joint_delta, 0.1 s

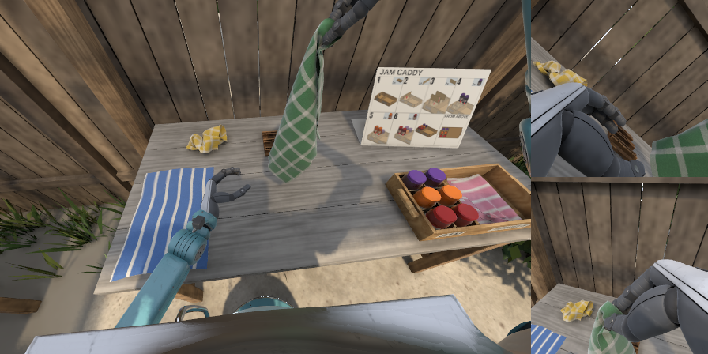R joints 83 44 -36 106 79 -85 67, 506 -145 1281, -1 64 -77, 100 2 0, 0, tips 16 41 124, 22 50 126, 4 46 125. L joints -3 12 -25 104 1 -1 96, 467 39 941, 44 -90 0, -90 -44 0, 51, tips 15 -14 124, 21 -80 125, 4 -79 125. Torso joints 347. Base. Camera 129 -6 1394, 60 -5 -80, -8 -100 0

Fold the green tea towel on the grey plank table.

R500500500500500500500501t503533483i496474486m500490493 L500500500500500500500501t500501501 B500500500
